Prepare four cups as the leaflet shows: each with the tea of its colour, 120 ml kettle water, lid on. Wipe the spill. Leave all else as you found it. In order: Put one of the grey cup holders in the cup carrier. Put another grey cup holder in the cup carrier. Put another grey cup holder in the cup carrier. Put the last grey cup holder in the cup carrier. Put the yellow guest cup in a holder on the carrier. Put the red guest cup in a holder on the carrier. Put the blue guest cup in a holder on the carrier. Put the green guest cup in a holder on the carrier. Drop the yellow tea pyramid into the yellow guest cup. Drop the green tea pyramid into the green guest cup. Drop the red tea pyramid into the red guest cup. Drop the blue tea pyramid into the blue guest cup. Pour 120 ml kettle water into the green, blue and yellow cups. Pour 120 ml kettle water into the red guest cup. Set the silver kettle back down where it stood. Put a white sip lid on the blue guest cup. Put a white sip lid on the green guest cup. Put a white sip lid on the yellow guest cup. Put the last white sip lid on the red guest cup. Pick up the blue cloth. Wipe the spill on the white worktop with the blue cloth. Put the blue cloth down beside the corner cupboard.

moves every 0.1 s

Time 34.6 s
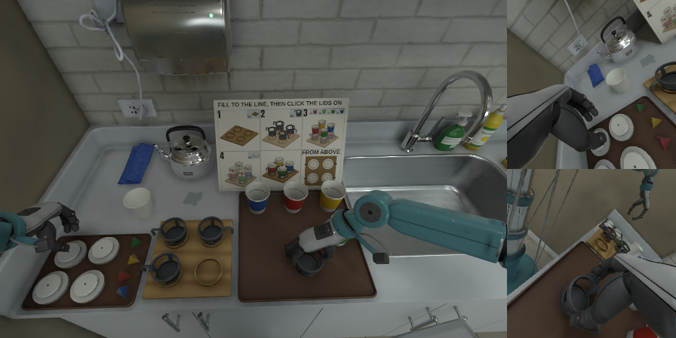C547 R537656316500600500400500496070t515503625i524588626m506588626e612582278 L396629315500600500521500402032t515477624i523430625m506430625e390596221 E488547

Rt501520499i499493500m500490499
Rt501519499i499492500
R497495500500501500500t501520499i499490500m500489499
R491486500500504500500m500488498
R478480499500509500500
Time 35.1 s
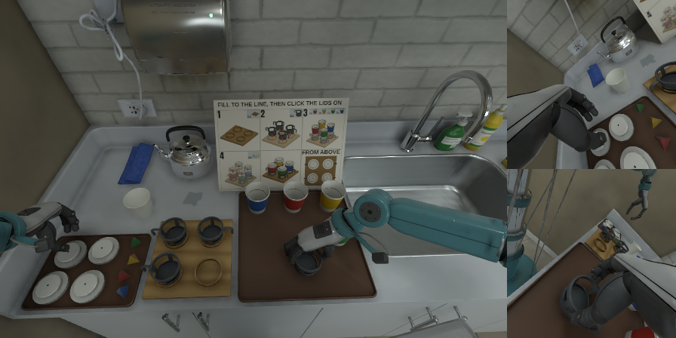C547 R536655316500600500400500498066t516506625i524587626m506587625e612581279 L396629315500600500521500402032t515477624i523430625m506430625e390596221 E488547

R463482497500516500500
R451486495500521500500
R444491495500525500500
R440494495500527500500
R439495495500527501500
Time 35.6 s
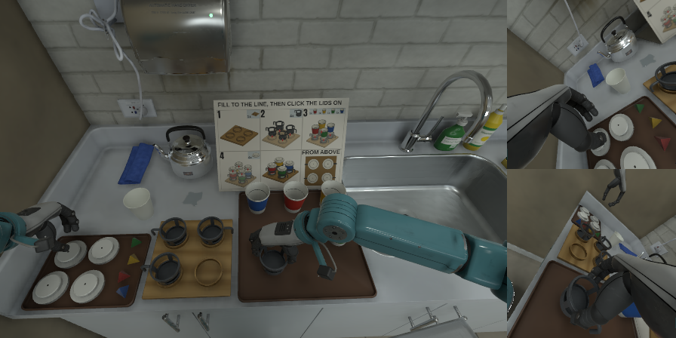C547 R510647313501600499407501536066t516506625i524587626m506586625e599594279 L396629315500600500521500402032t515477624i523430625m506430625e390596221 E488547

R440496495501527500500
R441497495501527500500
R444498494501525500500
R448500495500523500500
R457504495500519500500
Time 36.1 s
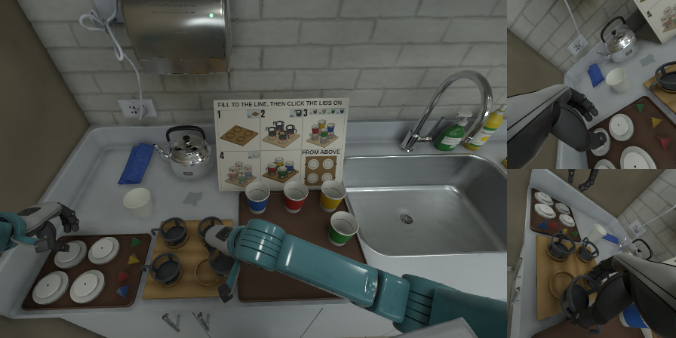C547 R480646311500600500432500574066t516506625i524587626m506586625e566610273 L396629315500600500521500402032t515477624i523430625m506430625e390596221 E488547

R470509496500513500500
R484509498501507499500t499520499 L500500500
R494505499501503500500
hold
hold
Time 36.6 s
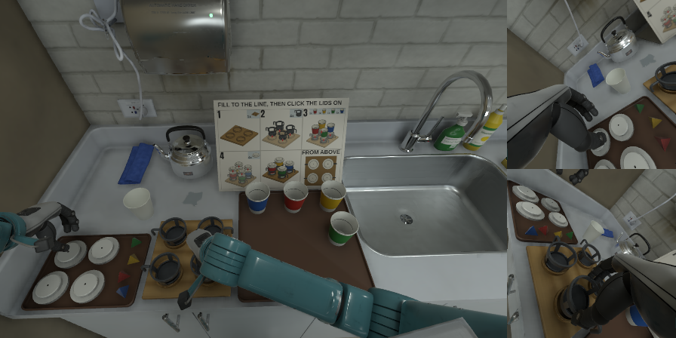C547 R472649310500600500443500582066t514506625i524587626m506586625e555611269 L396629315500600500521500402032t515477624i523430625m506430625e390596221 E488547

hold
R500504500
R500508501
R500509501
R500509500t502520499
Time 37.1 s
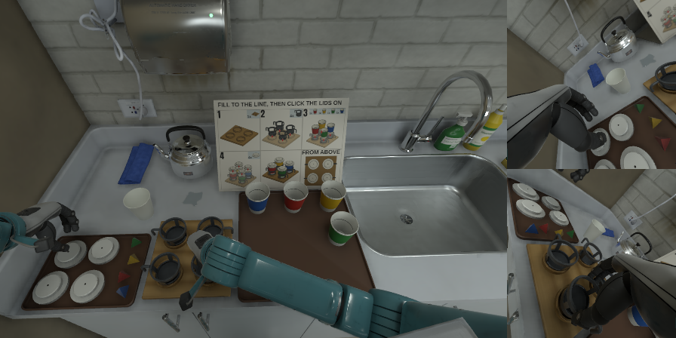C547 R472651310500600500443500582066t514506625i524587626m506586625e556612269 L396629315500600500521500402032t515477624i523430625m506430625e390596221 E488547

R500508500
R501507500t501515499i500493500m500492499
R500505500t500505500i500498500m500497500
R500503500t499500500i500501500m500501500
Rt499499500i500502500m500502500
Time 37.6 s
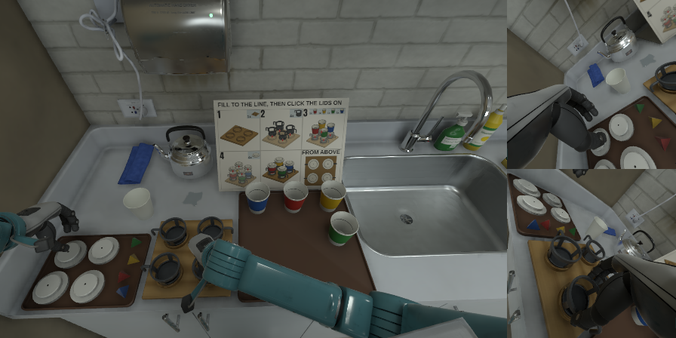C547 R472654310500600500443500582068t515504625i524588626m506587625e556612268 L396629315500600500521500402032t515477624i523430625m506430625e390596221 E488547

Rt499499500i500502500m500502500
Rt500498500i500502500m500502500
Rt500494500i500506500m500507500
Rt500491500i500509500m500510500
Rt501493500
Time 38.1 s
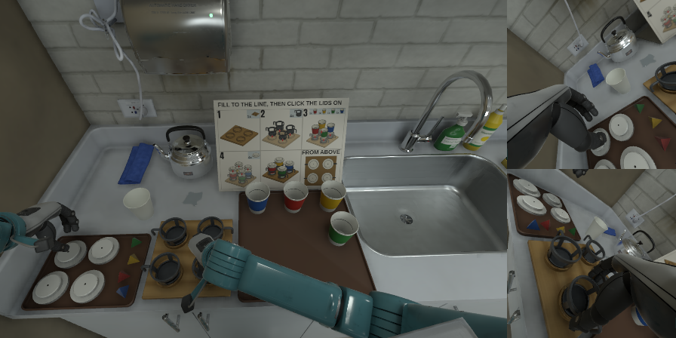C547 R472654310500600500443500582082t514498625i524595626m506595625e556612268 L396629315500600500521500402032t515477624i523430625m506430625e390596221 E488547

Rm500505500
R502495501i500501500
R506485504
R516479510500499500500
R531480519500497500500
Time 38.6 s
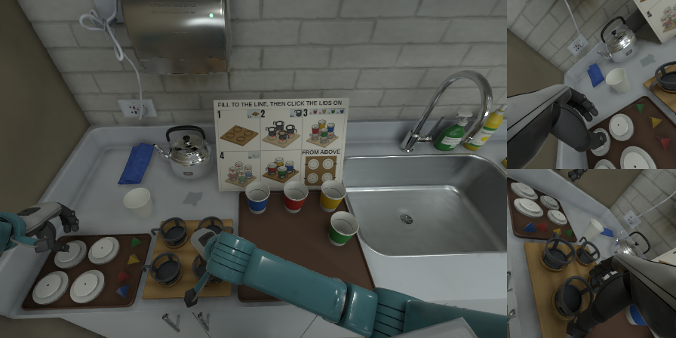C547 R473650311499600500443499582090t515494625i524599626m506599626e558611270 L396630315500600500521500402032t515477624i523430625m506430625e390596221 E488547

R543485526500495500500t500501500i499501500
R549490530500495500500t500505501i499499500m500497500
R550492531500495500500t500501500i500501500m500499500e546484516
R551493531499495499500t500505501i500498500m500497500
R551494531499495499500t500499500i500501500m500500499
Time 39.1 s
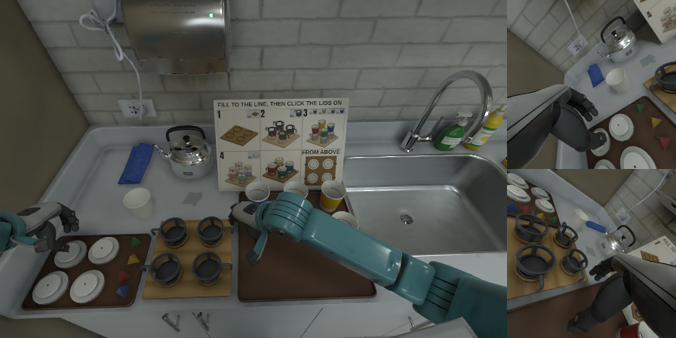C547 R497644326500600501436499577087t515497625i524599626m506598625e581604278 L396629315500600500521500402032t515477624i523430625m506430625e390596221 E488547

R551494531500495500500t500503500i500498500m500498500
R552494531500495500500t500497499i500500499m500501500
R551494531500496500500
R551494531500496500500
R551494531500495500500i500501500m500501500
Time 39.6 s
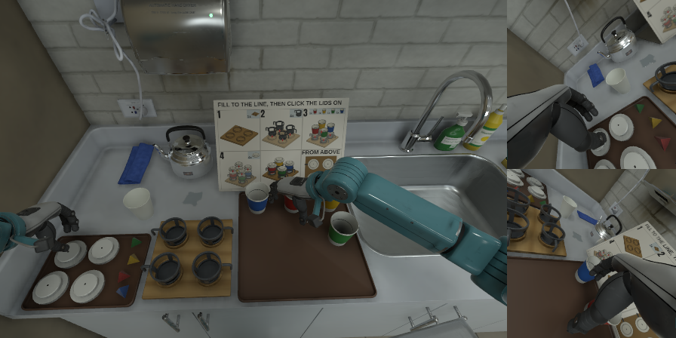C547 R526640344500600500429500570087t515496625i524598625m506598625e600592281 L396629315500600500521500402032t515477624i523430625m506430625e390596221 E488547

R551494531500495500500
R551494531499495500500
R550495531499495500500
R549496530500496500500
R541500525500496500500
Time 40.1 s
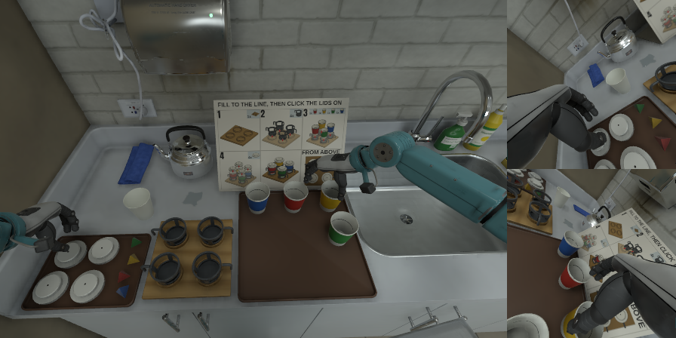C547 R553637360500600500423500564088t515495624i524599625m506598625e608581285 L396629315500600500521500402032t515477624i523430625m506430625e390596221 E488547

R529506517
R516508510501498500500
R507506504
R502502500500500499500
hold
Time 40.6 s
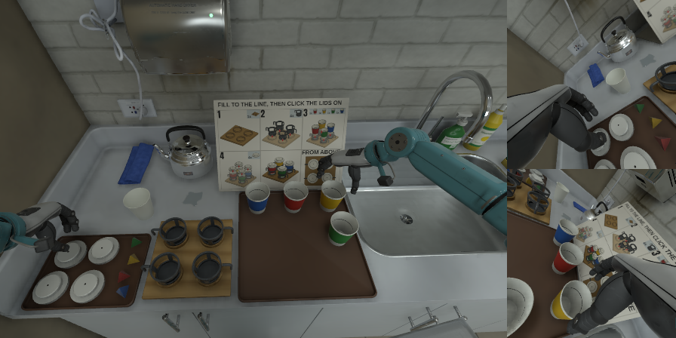C547 R561639365499600500421499561088t515495624i524599625m506598625e607581286 L396629315500600500521500402032t515477624i523430625m506430625e390596221 E488547

hold
R499506500
R499513500
R500517500
R500518500t500503500i500497500m500497500
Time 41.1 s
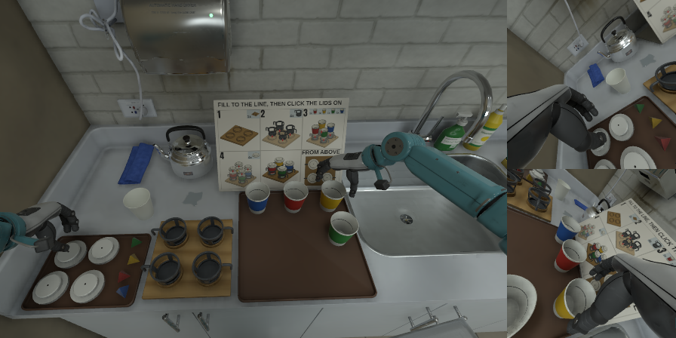C547 R561644365500600500421500561088t515495624i524599625m506598625e605583286 L396629315500600500521500402032t515477624i523430625m506430625e390596221 E488547

R500517500t500508500i500491500m500492500
R500514500t500507500i500495500m500498500
R500508500m500498500
Ri500498500m500498500
Rt500504500i500495500m500495500
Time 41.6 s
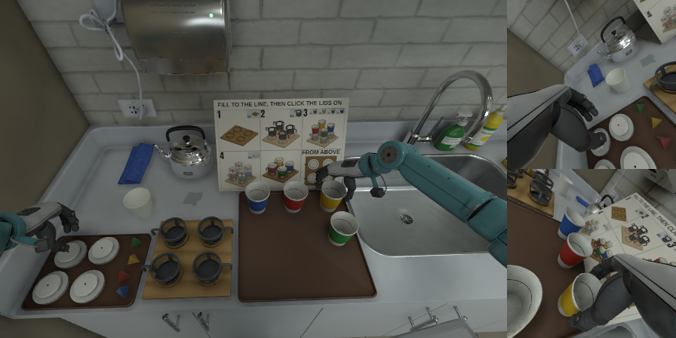C547 R561650365500600500421500561075t515503625i524592625m506593625e603585286 L396629315500600500521500402032t515477624i523430625m506430625e390596221 E488547

Rt500504500i500494500m500495500
Rm500495500
Rt500504500m500498500
Rt500508500i500496500m500497500
Rt500510500i500495500m500496499
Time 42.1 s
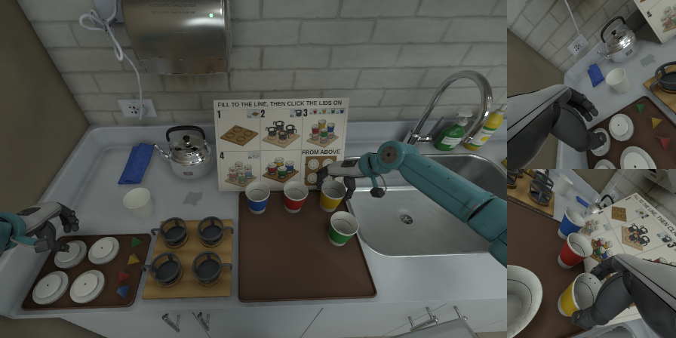C547 R561650365500600500421500561066t515507624i524587625m506587625e603585286 L396629315500600500521500402032t515477624i523430625m506430625e390596221 E488547

Rt500508500
R500493501t500506500
R500480501t500504500m500498500
R497465500t501503500i500498500m500499500
R492456498t501502500
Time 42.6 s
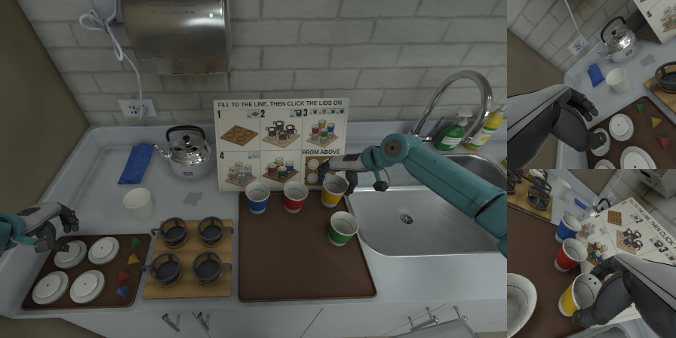C547 R561644365500600500421500561063t515508625i524586625m506586625e606582286 L396629315500600500521500402032t515477624i523430625m506430625e390596221 E488547

R482454495t501501500
R470458492t500501500i500499500m500500501
R457468489t500501500
R447481487
R442492486t500501500
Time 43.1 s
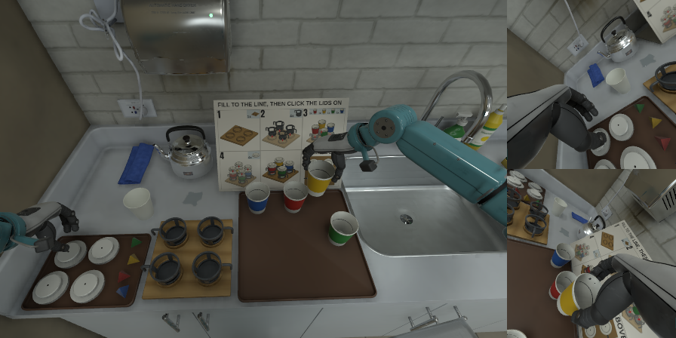C547 R543623360500600500421500562064t516508625i524586625m506587626e605579290 L396629315500600500521500402032t515477624i523430625m506430625e390596221 E488547

R439499485
R438502484
R438503484
R438503484t500501500
R438503485
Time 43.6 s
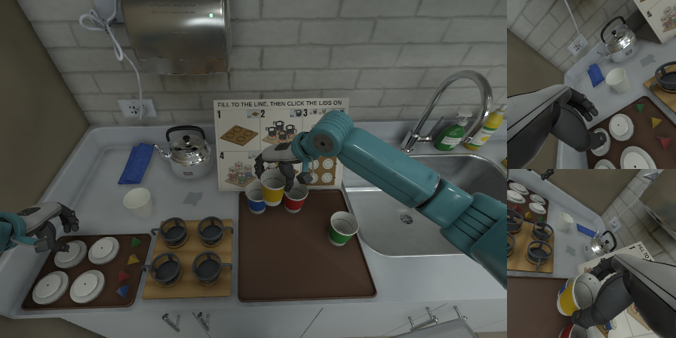C547 R514624353500600500421500562064t516507624i524586625m506587626e588587296 L396629315500600500521500402032t515477624i523430625m506430625e390596221 E488547

R438503485
R438504484
R438503484t500501500
R439503484e452502505
R439503485
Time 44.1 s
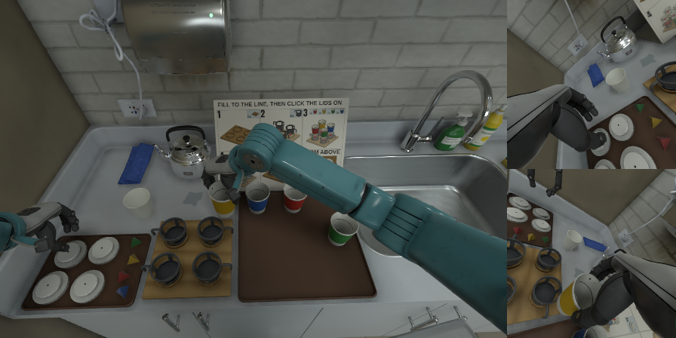C547 R478626344501600500421501562064t516507624i524586625m506587626e562591300 L396629315500600500521500402032t515477624i523430625m506430625e390596221 E488547

R440504485
R443504485
R447505486
R455508488e463488498
R467511492e475486501
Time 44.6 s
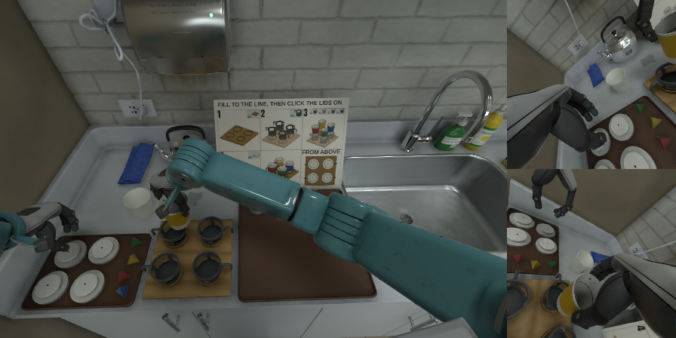C547 R450628336501600500421501561064t516507624i524586625m506586626e537587299 L396629315500600500521500402032t515477624i523430625m506430625e390596221 E488547

R482511496e487491502
R493506498
hold
hold
hold
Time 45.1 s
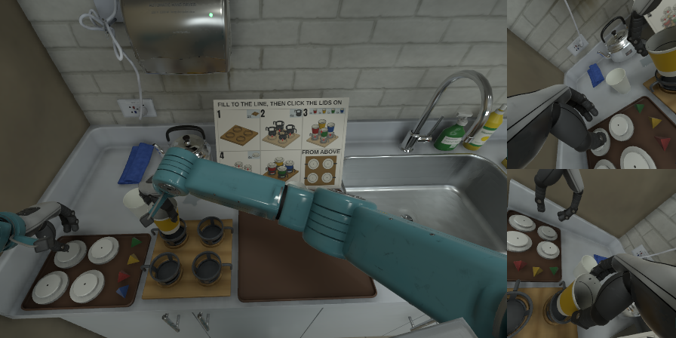C547 R445631335500600500421500561064t516507624i524586625m506586626e533585299 L396629315500600500521500402032t515477624i523430625m506430625e390595221 E488547

R501508500e502499501
R501517499e502498502
R501523499e501498502
R500524499e499498501
R500521500e498497502
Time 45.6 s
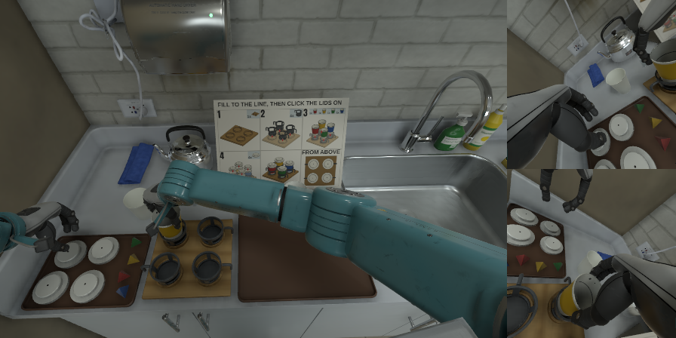C547 R445638335500600500421500561064t515507624i524586625m506586626e534584300 L396629315500600500521500402032t515477624i523430625m506430625e390595221 E488547

R500516500e498496502
R500513500e498496502
R500510500t500501500e498497501
R500506500t500501500i500499500e499497502
R500502500t500499500i500501500m500501500e499497502
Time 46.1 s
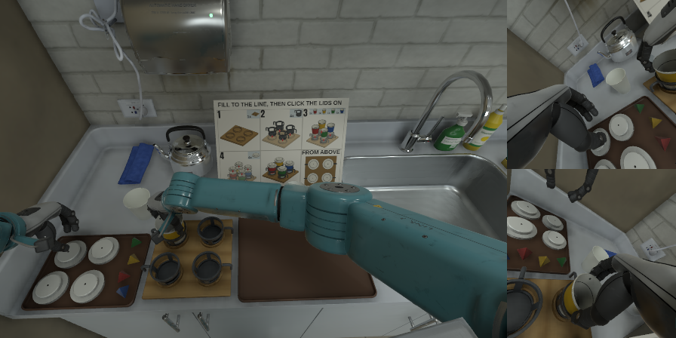C547 R445646335500600500421500561064t515507624i524586625m506586626e533582300 L396629315500600500521500402032t515477624i523430625m506430625e390596221 E488547

Rt500498500i500502500m500502500e500498502
Rt500498500i500503500m500503500
Rt500497500i500503500m500503500
R500500500t500494500i500507500m500506500
Rt500490500i500510500m500509500
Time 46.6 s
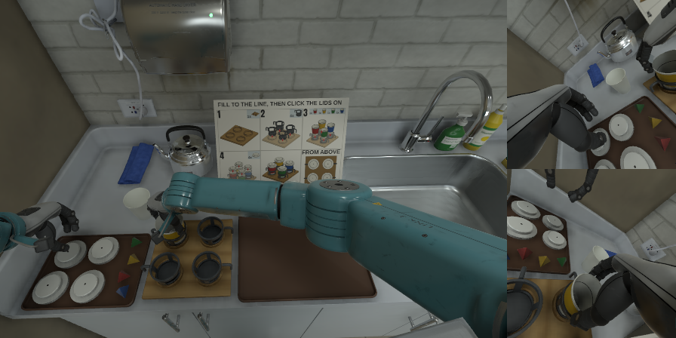C547 R445646335500600500421500561070t515504624i524589625m506590626e533582301 L396629315500600500521500402032t515477624i523430625m506430625e390596221 E488547

Rt500492500
hold
R500495500
R502483501e506491509
R510473504e516487515
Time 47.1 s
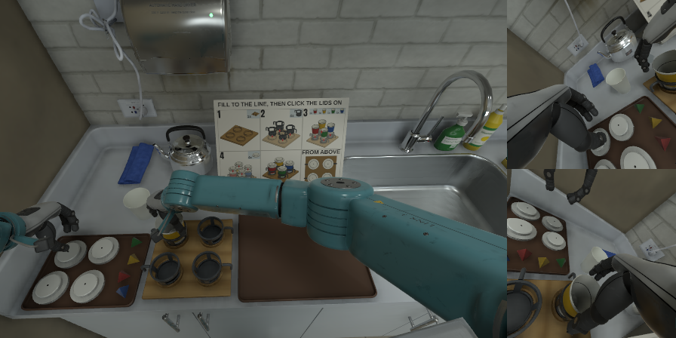C547 R445643335500600500421500561088t515495624i524598625m506598626e534580302 L396629315500600500521500402032t515477624i523430625m506430625e390596221 E488547

R525470508e530488518
R539475513e542491517
R551486517
R558497519
R560503520
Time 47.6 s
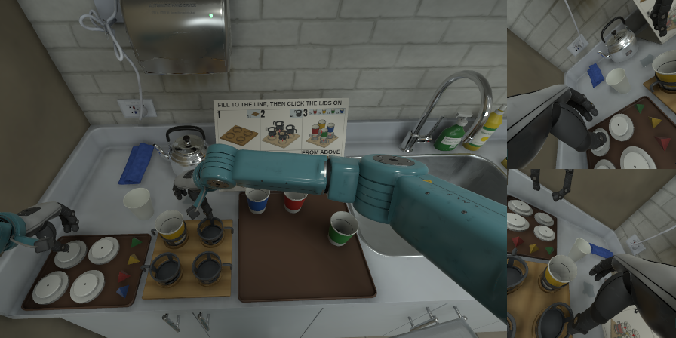C547 R466633342500600500421500562088t515495624i524598625m506598626e556577310 L396630315500600500521500402032t515477624i523430625m506430625e390596221 E488547

R560503520
R560503519e550491499
R559502519
R559502520
R559502520
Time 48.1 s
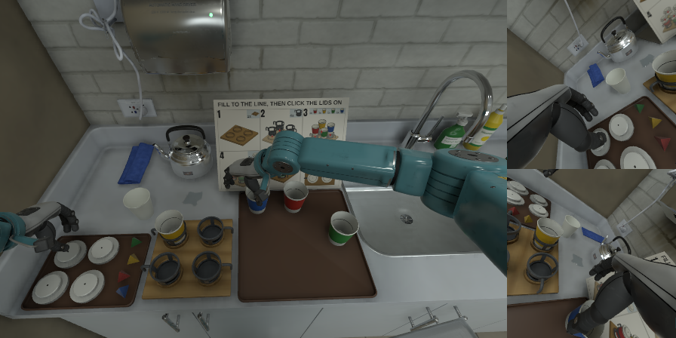C547 R494634351500600500421500561088t515495624i524598625m506598626e582573308 L396629315500600500521500402032t515477624i523430625m506430625e390595221 E488547

R560503520
R559503519
R557504519
R549506517e521491491
R535510512e512495494
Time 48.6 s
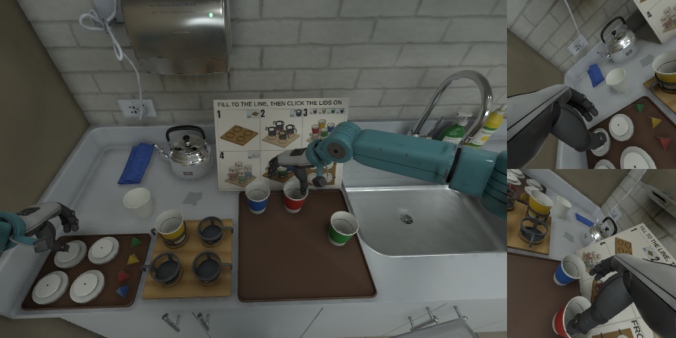C547 R527636362500600500421500561088t515495624i524598625m506598626e598568302 L396629315500600500521500402032t515477624i523430625m506430625e390596221 E488547

R521511507
R509508503
hold
hold
R500500500
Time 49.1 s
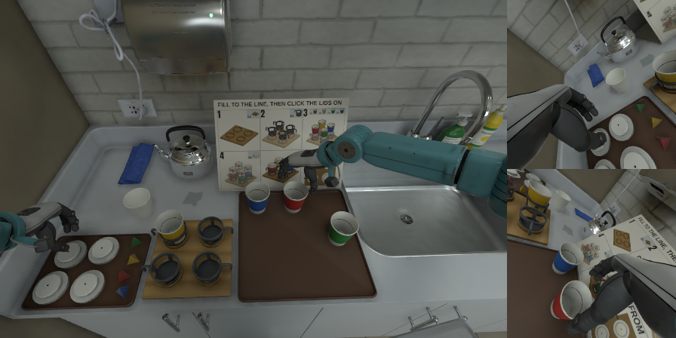C547 R533639364500600500421500561088t515495624i524598625m506598626e599568301 L396629315500600500521500402032t515477624i523430625m506430625e390596221 E488547

R500501500
R500505500
R500511500
R500516499
R500518499t500501500i500498500m500499499
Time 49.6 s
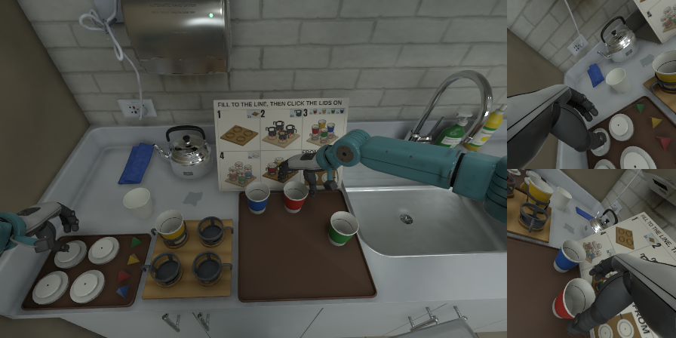C547 R533642364500600500421500561088t515495624i524598625m506598626e598570301 L396629315500600500521500402032t515477624i523430625m506430625e390596221 E488547

R499517500t500507500i500492500m500494499
R500515500t500512500i500488500m500489500
R500509500t500503500i500499500m500499500
Rt500499500i500499500m500499500
R500501500t500503500i500497500m500496500
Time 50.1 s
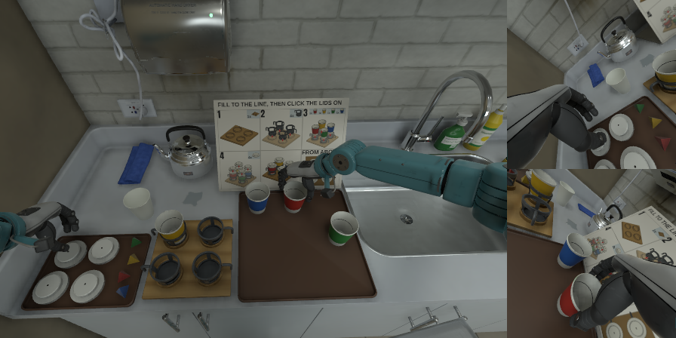C547 R532649364500600500421500561075t515502625i524592625m506592625e596573301 L396629315500600500521500402032t515477624i523430625m506430625e390596221 E488547

Rt500504500i500497500m500497500
Rt500499500m500499500
Rt500502500i500498500m500498500
Rt500503500
Rt500499500i500499500m500499500
